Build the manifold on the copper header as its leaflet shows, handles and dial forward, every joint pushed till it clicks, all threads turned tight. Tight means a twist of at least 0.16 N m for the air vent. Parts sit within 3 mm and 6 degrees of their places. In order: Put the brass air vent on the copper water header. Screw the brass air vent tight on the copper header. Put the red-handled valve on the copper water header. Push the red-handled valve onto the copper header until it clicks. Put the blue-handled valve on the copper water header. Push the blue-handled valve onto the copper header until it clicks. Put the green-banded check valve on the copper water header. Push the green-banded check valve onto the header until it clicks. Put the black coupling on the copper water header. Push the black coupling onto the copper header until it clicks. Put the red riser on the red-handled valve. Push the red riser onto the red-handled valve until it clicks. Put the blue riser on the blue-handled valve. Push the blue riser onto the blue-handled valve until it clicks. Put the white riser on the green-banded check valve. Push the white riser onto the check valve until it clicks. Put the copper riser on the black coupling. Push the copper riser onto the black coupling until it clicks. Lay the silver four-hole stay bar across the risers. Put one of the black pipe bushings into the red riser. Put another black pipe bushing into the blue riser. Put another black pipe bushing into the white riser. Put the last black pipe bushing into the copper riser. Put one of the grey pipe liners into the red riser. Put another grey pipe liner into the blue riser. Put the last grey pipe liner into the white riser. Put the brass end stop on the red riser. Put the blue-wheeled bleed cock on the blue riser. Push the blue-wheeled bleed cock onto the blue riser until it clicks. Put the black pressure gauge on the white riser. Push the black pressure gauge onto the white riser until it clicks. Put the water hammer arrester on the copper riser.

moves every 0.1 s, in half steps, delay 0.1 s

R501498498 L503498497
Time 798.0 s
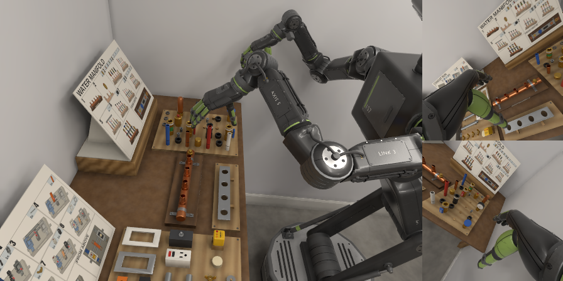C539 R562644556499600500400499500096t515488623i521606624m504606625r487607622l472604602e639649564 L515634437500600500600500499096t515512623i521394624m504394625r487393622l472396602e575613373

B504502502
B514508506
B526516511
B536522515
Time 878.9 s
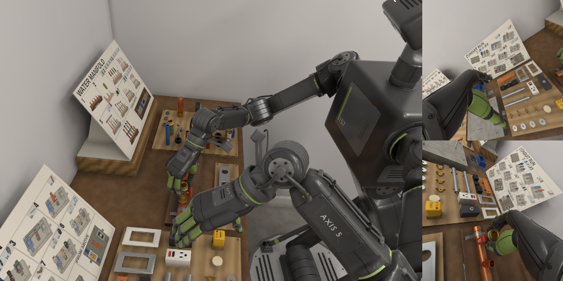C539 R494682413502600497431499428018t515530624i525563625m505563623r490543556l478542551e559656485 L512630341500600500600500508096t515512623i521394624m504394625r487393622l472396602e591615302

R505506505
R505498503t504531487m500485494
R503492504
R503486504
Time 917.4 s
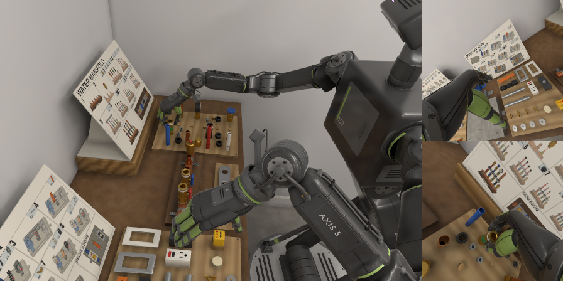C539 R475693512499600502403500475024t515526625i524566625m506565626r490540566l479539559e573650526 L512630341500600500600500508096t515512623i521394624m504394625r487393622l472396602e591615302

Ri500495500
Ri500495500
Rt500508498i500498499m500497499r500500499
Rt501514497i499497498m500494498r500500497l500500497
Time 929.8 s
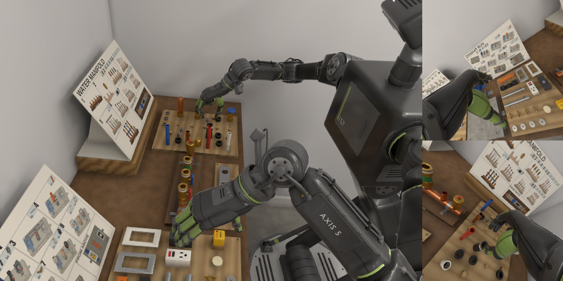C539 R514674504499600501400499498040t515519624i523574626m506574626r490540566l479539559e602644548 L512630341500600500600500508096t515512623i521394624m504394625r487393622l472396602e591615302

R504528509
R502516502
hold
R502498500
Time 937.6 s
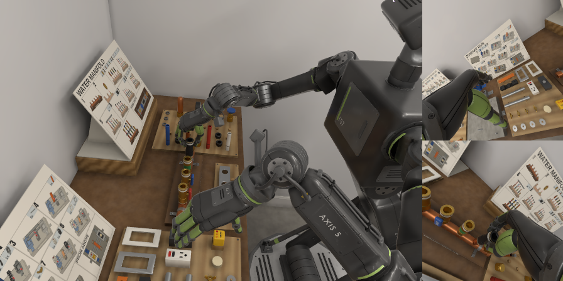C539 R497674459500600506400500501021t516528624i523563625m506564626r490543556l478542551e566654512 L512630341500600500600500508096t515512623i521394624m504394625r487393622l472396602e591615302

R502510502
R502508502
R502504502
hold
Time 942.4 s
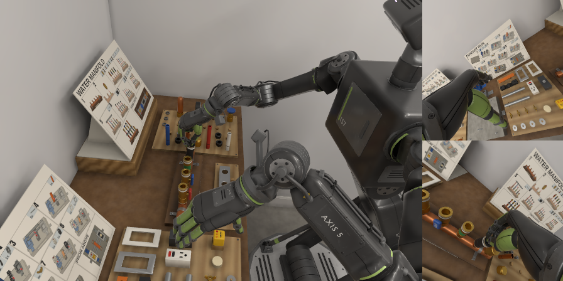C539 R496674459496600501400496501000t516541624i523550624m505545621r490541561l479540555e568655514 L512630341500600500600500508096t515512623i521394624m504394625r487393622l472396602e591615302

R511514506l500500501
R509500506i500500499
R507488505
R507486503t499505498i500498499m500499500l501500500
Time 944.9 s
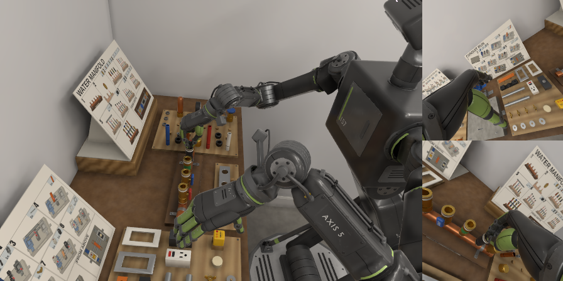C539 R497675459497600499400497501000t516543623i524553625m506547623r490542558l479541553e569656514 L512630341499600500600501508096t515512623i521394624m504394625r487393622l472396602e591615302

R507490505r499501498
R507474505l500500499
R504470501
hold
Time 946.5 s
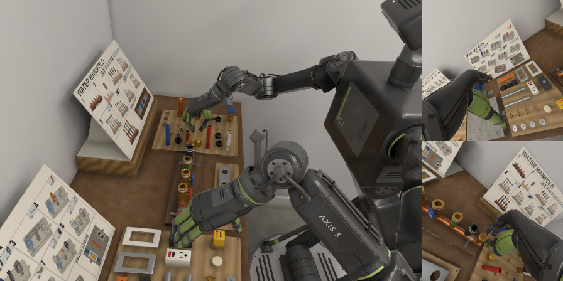C539 R504665471499600501400499502019t515530624i524564626m506564625r490541562l478540556e571651524 L512630341500600500600500508096t515512623i521394624m504394625r487393622l472396602e591615302

R546506587500502500500t500498500r500500502
R537520570500504500500r500500502
R526528548r500500502l501500502
R513530524
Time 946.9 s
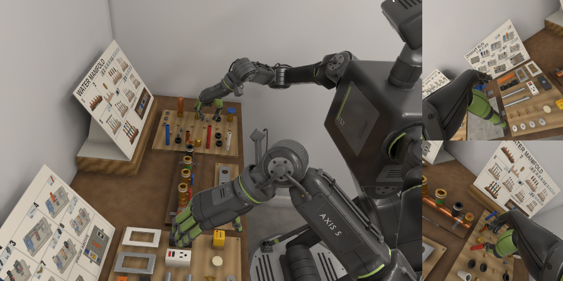C539 R513667490499600501400499505029t515525624i524569625m507569625r490541564l478540558e588647540 L512630341500600500600500508096t515512623i521394624m504394625r487393622l472396602e591615302

R506524507r500499501
hold
R502500500
hold
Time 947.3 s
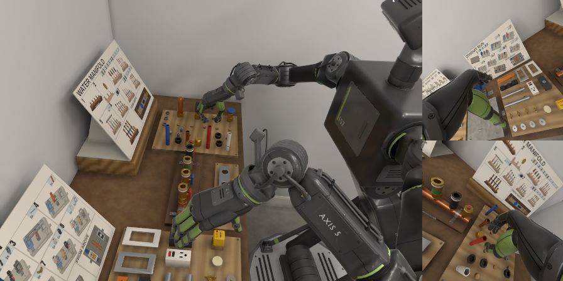C539 R515672493499600501400499505030t515525624i524569625m507569625r490540566l479540559e592647542 L512630341500600500600500508096t515512623i521394624m504394625r487393622l472396602e591615302

Rl500499500
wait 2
R502510500
R502522498
R502532498
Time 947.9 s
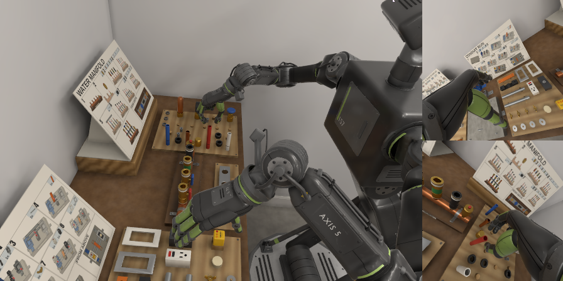C539 R515673493499600501400499505030t515525624i524569625m507569625r490540566l479539559e593647542 L512630341500600500600500508096t515512623i521394624m504394625r487393622l472396602e591615302

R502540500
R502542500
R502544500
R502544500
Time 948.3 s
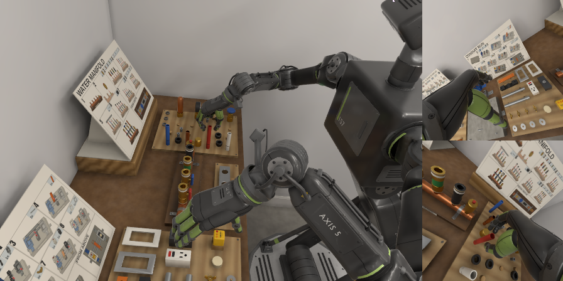C539 R515681492499600501400499505030t515525624i524569625m507569625r490540566l479539559e595650541 L512630341500600500600500508096t515512623i521394624m504394625r487393622l472396602e591615302

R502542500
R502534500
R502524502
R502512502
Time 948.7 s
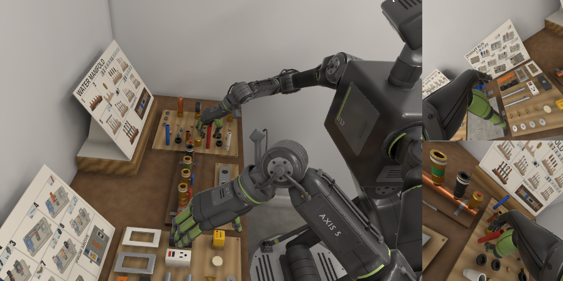C539 R515690492499600501400499505030t515525624i524569625m507569625r490540566l479539559e598653540 L512630341500600500600500508096t515512623i521394624m504394625r487393622l472396602e591615302

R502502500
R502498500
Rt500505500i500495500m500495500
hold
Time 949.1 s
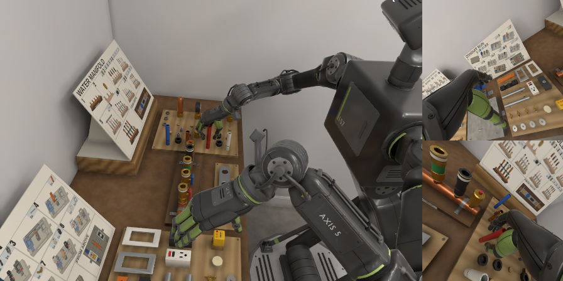C539 R515692493499600502400499505029t515525624i524569626m507569625r490540566l479539559e598653540 L512630341500600500600500508096t515512623i521394624m504394625r487393622l472396602e591615302

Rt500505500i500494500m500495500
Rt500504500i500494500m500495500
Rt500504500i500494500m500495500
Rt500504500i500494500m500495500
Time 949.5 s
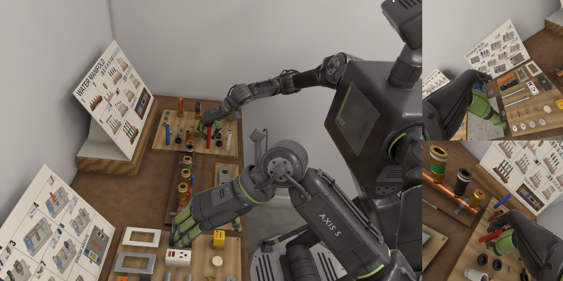C539 R515692493499600502400499505017t515531624i524562626m507563625r490540566l479539559e598653540 L512630341500600500600500508096t515512623i521394624m504394625r487393622l472396602e591615302

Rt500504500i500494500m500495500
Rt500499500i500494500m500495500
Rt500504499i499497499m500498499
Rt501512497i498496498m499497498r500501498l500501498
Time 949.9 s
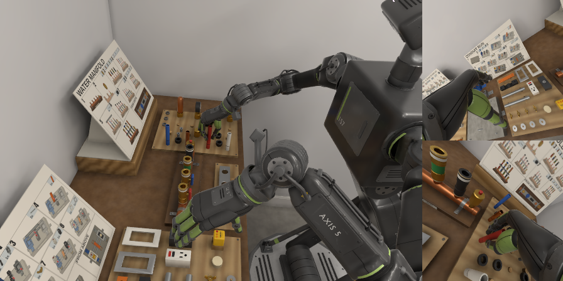C539 R515692493499600502400499505010t515531625i524556626m507557626r490540566l479539559e598653540 L512630341500600500600500508096t515512623i521394624m504394625r487393622l472396602e591615302

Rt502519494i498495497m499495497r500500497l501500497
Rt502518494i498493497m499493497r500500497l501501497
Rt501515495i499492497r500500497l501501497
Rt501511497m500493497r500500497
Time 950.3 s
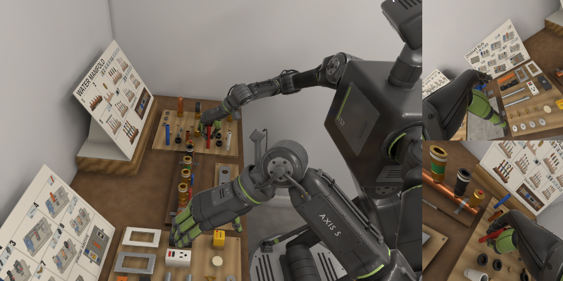C539 R515692493499600502400499505007t515536624i524557626m506558625r490540563l479540556e598653540 L512630341500600500600500508096t515512623i521394624m504394625r487393622l472396602e591615302

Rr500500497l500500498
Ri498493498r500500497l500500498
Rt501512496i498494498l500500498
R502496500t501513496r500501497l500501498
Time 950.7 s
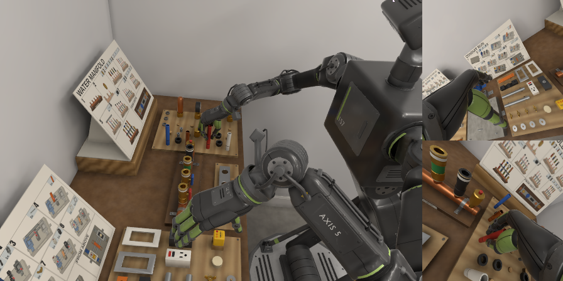C539 R515692493499600502400499505007t515534625i524555626m506557625r490540559l479540553e598653540 L512630341500600500600500508096t515512623i521394624m504394625r487393622l472396602e591615302

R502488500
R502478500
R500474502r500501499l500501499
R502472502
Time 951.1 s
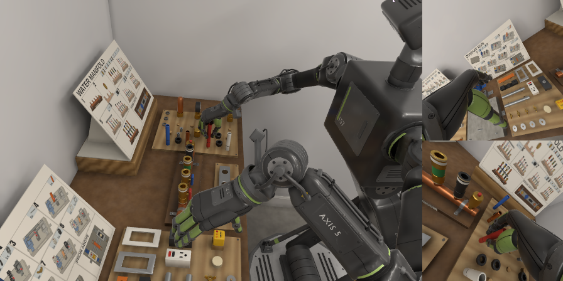C539 R515690492499600502400499505007t515535624i524556626m506557625r490541557l478541552e598653540 L512630341500600500600500508096t515512623i521394624m504394625r487393622l472396602e591615302

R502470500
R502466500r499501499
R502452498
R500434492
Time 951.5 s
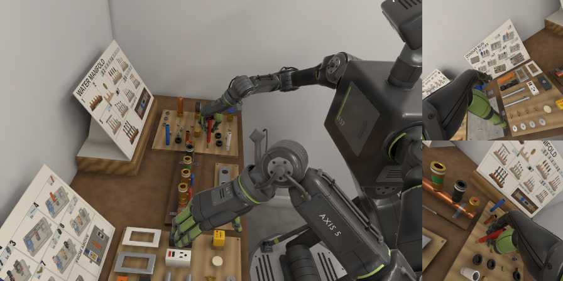C539 R515683492499600501400499505007t515535624i524556626m506557625r490542556l478542551e596651541 L512630341500600500600500508096t515512623i521394624m504394625r487393622l472396602e591615302

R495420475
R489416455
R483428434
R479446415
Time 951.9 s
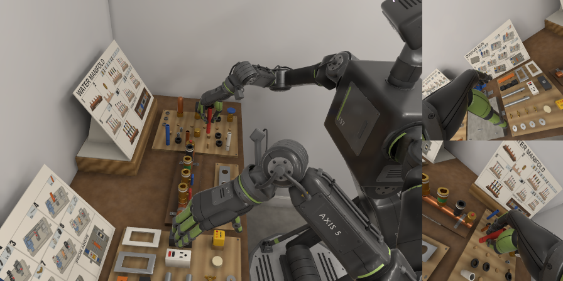C539 R513666485499600501400499505007t515535624i524556626m506557625r489542556l478542551e586649537 L512630341500600500600500508096t515512623i521394624m504394625r487393622l472396602e591615302

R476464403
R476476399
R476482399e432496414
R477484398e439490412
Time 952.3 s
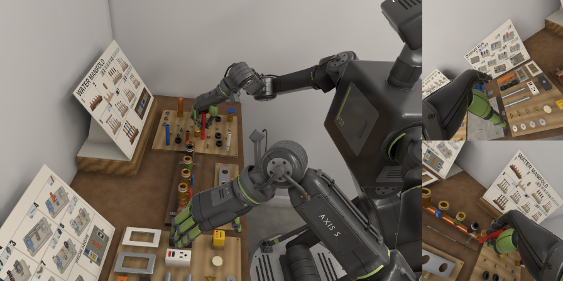C539 R507659464500600501400500505007t515535624i524556626m506557625r489542556l478542551e568651520 L512630341500600500600500508096t515512623i521394624m504394625r487393622l472396602e591615302

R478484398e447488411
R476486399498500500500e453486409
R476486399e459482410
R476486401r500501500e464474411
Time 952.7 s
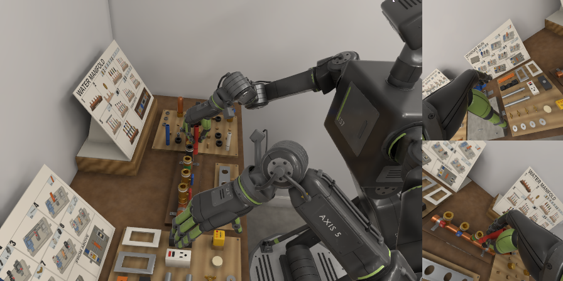C539 R501657441500600501400500505007t515535624i524556626m506557625r489542556l478542551e556648500 L512630341500600500600500508096t515512623i521394624m504394625r487393622l472396602e591615302

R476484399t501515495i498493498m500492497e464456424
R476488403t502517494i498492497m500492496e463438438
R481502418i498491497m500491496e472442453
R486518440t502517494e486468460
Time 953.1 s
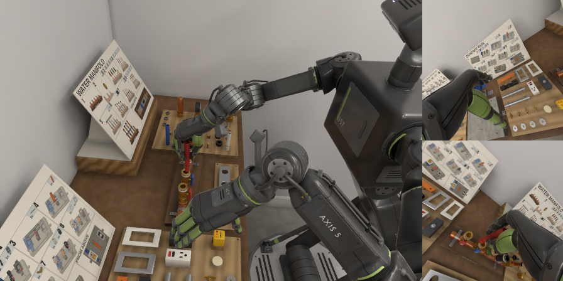C539 R495654419500600501400500505007t515535624i524556626m506558625r490543556l478542551e548639483 L512630341500600500600500508096t515512623i521394624m504394625r487393622l472396602e591615302

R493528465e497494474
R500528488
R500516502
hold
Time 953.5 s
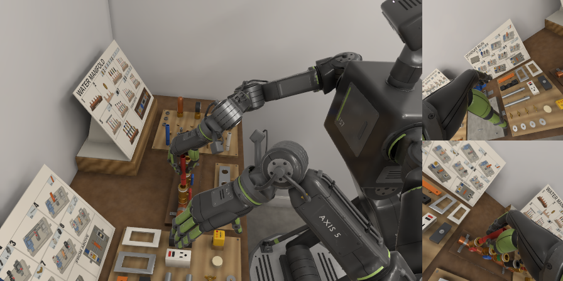C539 R494660412500600501400500505007t515535624i524555626m507558626r490543556l478542551e547635478 L512630341500600500600500508096t515512623i521394624m504394625r487393622l472396602e591615302

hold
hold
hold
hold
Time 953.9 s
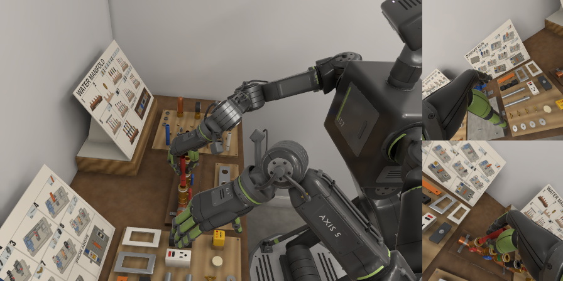C539 R494661412500600501400500505007t515535624i524555626m507558626r490543556l478542551e547636478 L512630341500600500600500508096t515512623i521394624m504394625r487393622l472396602e591615302

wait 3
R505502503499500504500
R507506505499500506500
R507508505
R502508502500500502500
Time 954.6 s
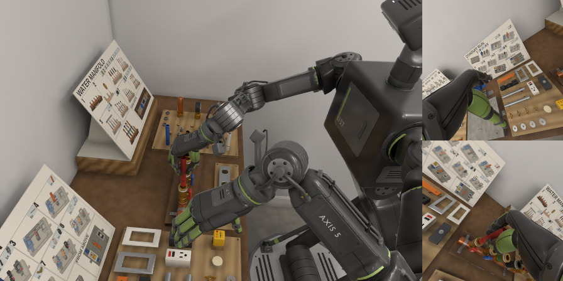C539 R494661412498600500400498505007t515535624i524555626m507558626r490543556l478542551e547637479 L512630341500600500600500508096t515512623i521394624m504394625r487393622l472396602e591615302

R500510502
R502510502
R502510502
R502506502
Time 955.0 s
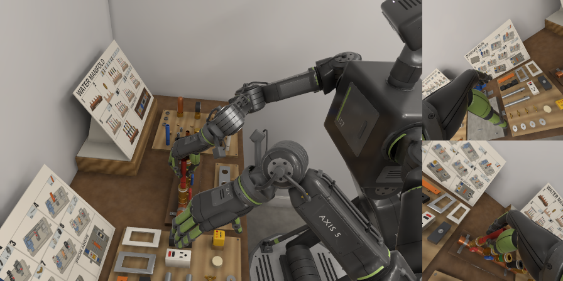C539 R494664412497600501400497505007t515535624i524555626m507558626r490543556l478542551e548638479 L512630341500600500600500508096t515512623i521394624m504394625r487393622l472396602e591615302

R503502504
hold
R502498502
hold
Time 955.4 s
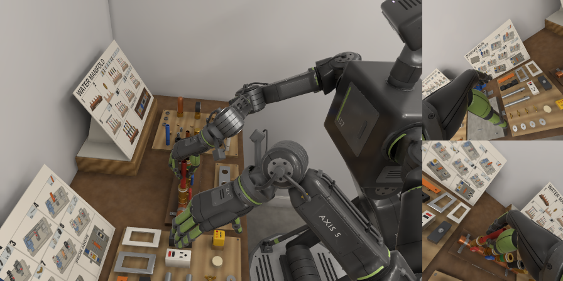C539 R494665412497600501400497505007t515535624i524555626m507558626r490543556l478542551e548639480 L512630341500600500600500508096t515512623i521394624m504394625r487393622l472396602e591615302

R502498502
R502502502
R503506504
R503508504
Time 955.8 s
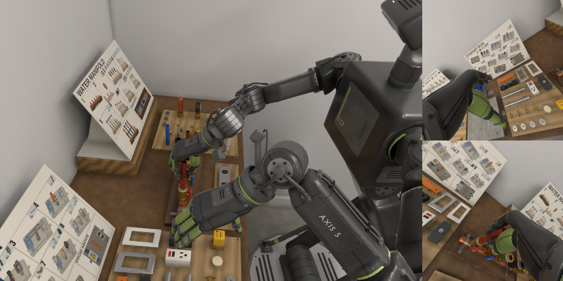C539 R494665412497600501400497505007t515535624i524555626m507558626r490543556l478542551e548639479 L512630341500600500600500508096t515512623i521394624m504394625r487393622l472396602e591615302

R501506504t501510497i499495498m499494497
Rt500502500i500499500m500499500
R502500502t500498500i500502500m500502500
Rt500497500i500504500m500504500
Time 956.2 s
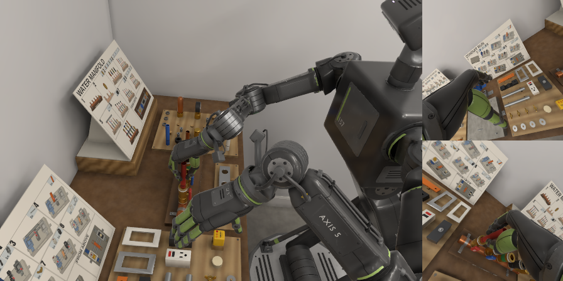C539 R494667412497600501400497505008t515534625i524556626m506558626r490543556l478542551e549640480 L512630341500600500600500508096t515512623i521394624m504394625r487393622l472396602e591615302

Rt500493499i500510499m500508499r500499501l500499501
Ri500510499r500500503l500500503
Rt500497500i500506500m500504500r500499504l500499504
Ri500501500r500497504l501497504
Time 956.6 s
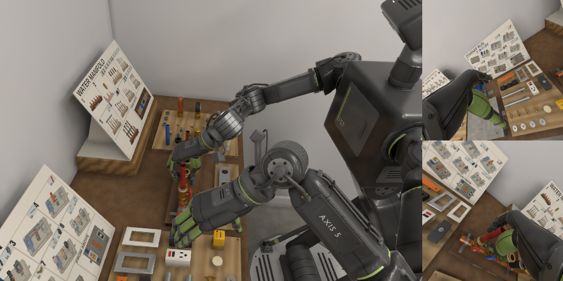C539 R494667412497600501400497505019t514529624i524563625m506564625r490542557l478541552e549640480 L512630341500600500600500508096t515512623i521394624m504394625r487393622l472396602e591615302

R503490504t501501500m500499500r500498504l501498505
R503472504r500498504
R501454504500500498500r500500502
R500436502r500500502l500500502e486464491
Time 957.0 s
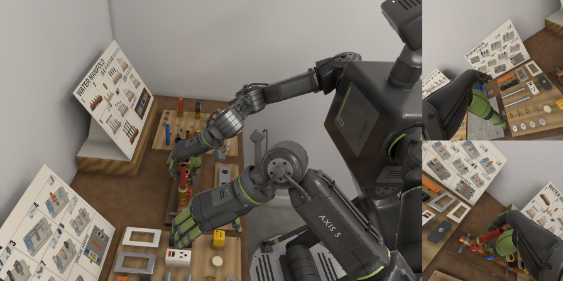C539 R494665412497600501400497505023t515528624i524566625m506566625r490540563l478539558e548639480 L512630341500600500600500508096t515512623i521394624m504394625r487393622l472396602e591615302

R500432502501500496500e481446496
R503444504r500500502e482446500
R503464505l501500500e487458505
R503480504
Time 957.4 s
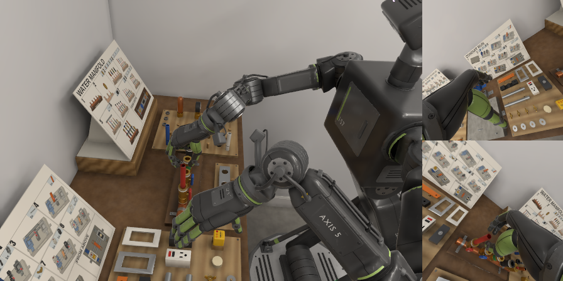C539 R494653412499600501400499505023t515528624i524566625m506565625r490540565l478539560e545630479 L512630341500600500600500508096t515512623i521394624m504394625r487393622l472396602e591615302

hold
hold
Rt500504500i500495500m500495500
hold
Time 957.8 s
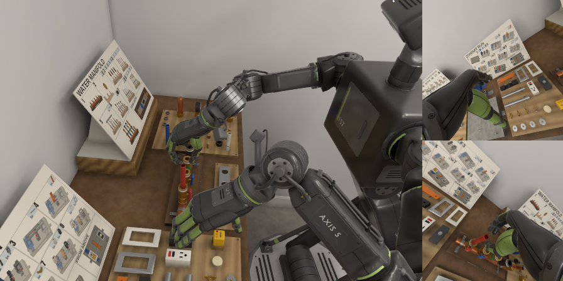C539 R494650413499600501400499505022t515528624i524566625m506565625r490540566l479539560e544627480 L512630341500600500600500508096t515512623i521394624m504394625r487393622l472396602e591615302

Ri500495500m500495500
Rt500503500i500495500m500495500
Rt500503500i500495500m500495500
Rt500503500i500495500m500495500
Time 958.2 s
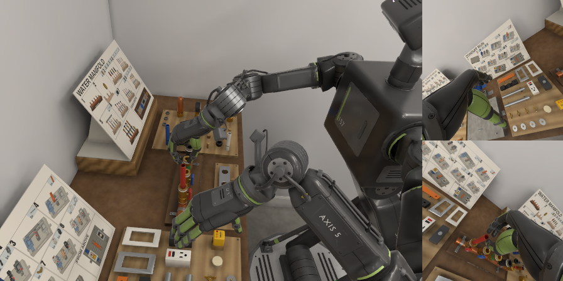C539 R494650413499600501400499505011t515533624i524559625m506558625r490540566l479539560e544627480 L512630341500600500600500508096t515512623i521394624m504394625r487393622l472396602e591615302

Rt500503500i500495500m500495500
Rt500504500i500495500m500495500
Ri500495500
Rt499504500
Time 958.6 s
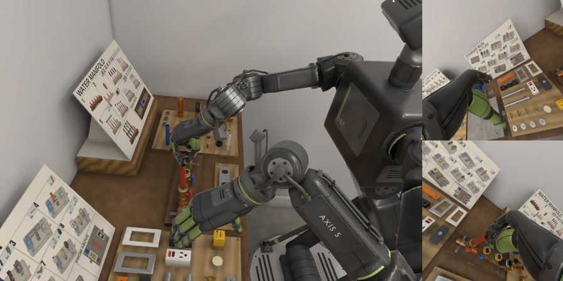C539 R494650413499600501400499505000t516537624i524553626m506552625r490540566l479539560e544627480 L512630341500600500600500508096t515512623i521394624m504394625r487393622l472396602e591615302

R502502502t499504501m500499500
R502514502t500504500
R503524504t500502499i499499499m500499499
R503526504t501505498i499497499m500497499r500501499l500500499
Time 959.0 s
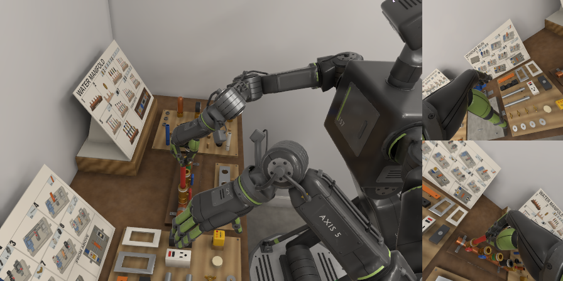C539 R494652412499600501400499505000t515541625i524550626m506551626r490540566l479539560e544628480 L512630341500600500600500508096t515512623i521394624m504394625r487393622l472396602e591615302

R505526503t501509497i499496499m500496498r500500497l500500497
R505530505t501506498i500499499m500498499
R503532505t502512496i499497499m499496498r500500497l501500497
R503532504t502517494i498496498m499494497r500500497
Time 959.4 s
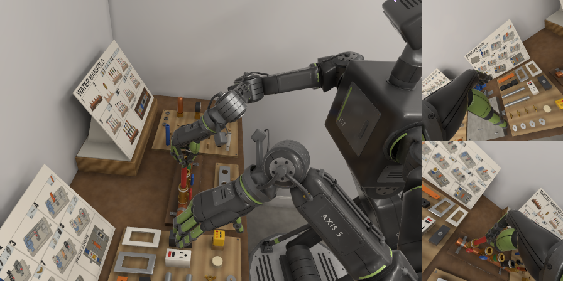C539 R494653412497600500400497505000t514540624i523546624m506549624r490540563l479539557e545629480 L512630341500600500600500508096t515512623i521394624m504394625r487393622l472396602e591615302

R503526504t503518493m499494497r500500497l501501498
R503514505r500500497l500501498
R503500505i499493497m499493497r500501497l500500498
R503484505t503516494m500493497l500500498
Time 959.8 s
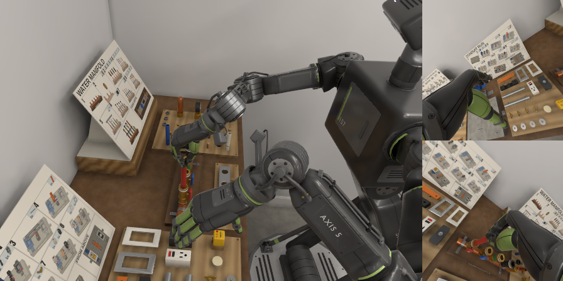C539 R494653412498600500400498505000t514542624i523548625m505549624r490540560l479540554e545629480 L512630341500600500600500508096t515512623i521394624m504394625r487393622l472396602e591615302

R503476504t502510496i499495498m500495498l500501498
R504480501i498498499m500497498r500502499l500501499
Rt502511496i498497499m500496498
Rt502513496i498496498
